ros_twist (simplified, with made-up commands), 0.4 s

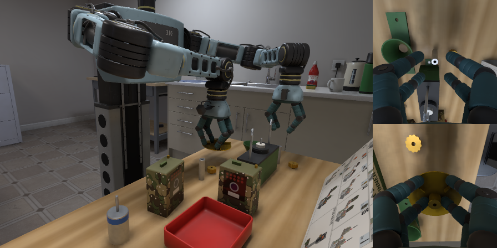R 357 -4 73, 0 0 -100, -100 1 0, 29, tips 19 -23 131, 19 23 131, -19 16 130, -19 -16 130. L 519 152 120, 0 0 -100, 100 0 0, 30, tips 18 23 131, 19 -23 131, -19 -23 131, -19 23 131. Base. Camera 693 -576 298, -60 76 -25, 78 62 2

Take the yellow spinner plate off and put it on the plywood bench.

right_twist: {linear: {x: 0.000, y: 0.000, z: -0.094}, angular: {x: 0.00, y: 0.00, z: 0.00}}
right_gripper: {position: 0.030}
right_thumb: {thumb_x: 0.000, thumb_y: 0.000, thumb_z: 0.000}
right_index: {index_x: 0.000, index_y: 0.000, index_z: 0.000}
right_middle: {middle_x: 0.000, middle_y: 0.000, middle_z: 0.000}
right_ring: {ring_x: 0.000, ring_y: 0.000, ring_z: 0.000}
left_twist: {linear: {x: 0.000, y: 0.000, z: 0.000}, angular: {x: 0.00, y: 0.00, z: 0.00}}
left_gripper: {position: 0.030}
left_thumb: {thumb_x: 0.000, thumb_y: 0.000, thumb_z: 0.000}
left_index: {index_x: 0.000, index_y: 0.000, index_z: 0.000}
left_middle: {middle_x: 0.000, middle_y: 0.000, middle_z: 0.000}
left_ring: {ring_x: 0.000, ring_y: 0.000, ring_z: 0.000}
cmd_vel: {linear: {x: 0.000, y: 0.000}, angular: {z: 0.000}}
